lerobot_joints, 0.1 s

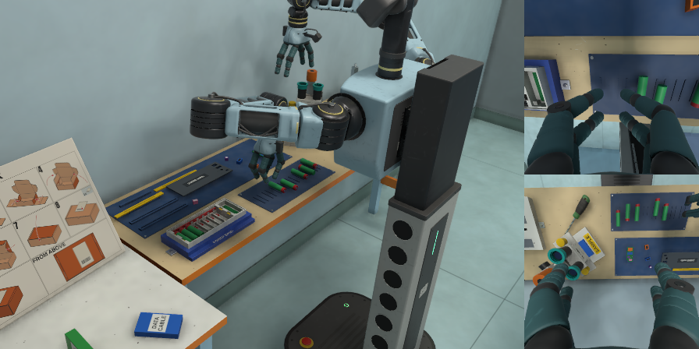R joints 125 35 -103 94 -61 97 147, 456 -131 316, 0 0 -100, 0 100 0, 112, tips 19 -66 131, 19 66 131, -19 66 131, -19 -66 131. L joints 97 48 -109 133 -96 80 -4, 328 145 77, 0 7 -100, 1 -100 -7, 21, tips 19 19 131, 19 -19 131, -19 -19 131, -19 19 131. Torso joints 630. Base. Camera -564 1216 901, 56 -66 -51, -75 -66 3
{"right_j1.pos": 125.3, "right_j2.pos": 34.9, "right_j3.pos": -102.6, "right_j4.pos": 93.7, "right_j5.pos": -61.0, "right_j6.pos": 96.6, "right_j7.pos": 147.3, "right_grip.pos": 100, "right_thumb_x.pos": 18.6, "right_thumb_y.pos": -65.8, "right_thumb_z.pos": 131.2, "right_index_x.pos": 18.6, "right_index_y.pos": 65.7, "right_index_z.pos": 131.2, "right_middle_x.pos": -18.6, "right_middle_y.pos": 65.7, "right_middle_z.pos": 131.2, "right_ring_x.pos": -18.6, "right_ring_y.pos": -65.7, "right_ring_z.pos": 131.2, "left_j1.pos": 97.3, "left_j2.pos": 47.9, "left_j3.pos": -109.5, "left_j4.pos": 133.1, "left_j5.pos": -96.3, "left_j6.pos": 80.4, "left_j7.pos": -4.4, "left_grip.pos": 19, "left_thumb_x.pos": 18.6, "left_thumb_y.pos": 18.9, "left_thumb_z.pos": 130.9, "left_index_x.pos": 18.6, "left_index_y.pos": -18.6, "left_index_z.pos": 131.1, "left_middle_x.pos": -18.6, "left_middle_y.pos": -19.0, "left_middle_z.pos": 130.8, "left_ring_x.pos": -18.6, "left_ring_y.pos": 19.1, "left_ring_z.pos": 130.9, "t1.pos": 630.4, "forward.pos": 0.0, "left.pos": 0.0, "turn_left.pos": 0.0}

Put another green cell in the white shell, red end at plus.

{"right_j1.pos": 125.2, "right_j2.pos": 35.0, "right_j3.pos": -102.6, "right_j4.pos": 93.8, "right_j5.pos": -61.1, "right_j6.pos": 96.5, "right_j7.pos": 147.3, "right_grip.pos": 100, "right_thumb_x.pos": 18.6, "right_thumb_y.pos": -65.8, "right_thumb_z.pos": 131.2, "right_index_x.pos": 18.6, "right_index_y.pos": 65.7, "right_index_z.pos": 131.2, "right_middle_x.pos": -18.6, "right_middle_y.pos": 65.7, "right_middle_z.pos": 131.2, "right_ring_x.pos": -18.6, "right_ring_y.pos": -65.7, "right_ring_z.pos": 131.2, "left_j1.pos": 93.4, "left_j2.pos": 39.0, "left_j3.pos": -108.9, "left_j4.pos": 129.1, "left_j5.pos": -99.0, "left_j6.pos": 75.8, "left_j7.pos": 1.2, "left_grip.pos": 19, "left_thumb_x.pos": 18.6, "left_thumb_y.pos": 18.6, "left_thumb_z.pos": 131.0, "left_index_x.pos": 18.6, "left_index_y.pos": -18.9, "left_index_z.pos": 131.2, "left_middle_x.pos": -18.6, "left_middle_y.pos": -19.1, "left_middle_z.pos": 130.7, "left_ring_x.pos": -18.6, "left_ring_y.pos": 18.3, "left_ring_z.pos": 130.9, "t1.pos": 631.4, "forward.pos": 0.1, "left.pos": 0.1, "turn_left.pos": 0.0}
